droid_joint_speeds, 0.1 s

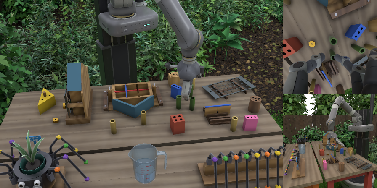R joints 13 48 26 99 -35 48 -126, 599 82 108, -8 7 -99, -71 70 10, 26, tips 0 -26 176, 30 119 162, 0 23 178, -30 125 157. Torso joints 849. Base. Camera 1534 -568 863, -76 34 -56, 43 90 -4

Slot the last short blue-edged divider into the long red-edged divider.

[-0.22, 0.34, 0.09, -0.62, -0.27, 0.42, -0.62, 0.82, 0.000, 0.000, 0.000, 0.000, 0.000, 0.000, 0.000, 0.000, 0.000, 0.000, 0.000, 0.000, 0.000, 0.000, 0.000, 0.00]
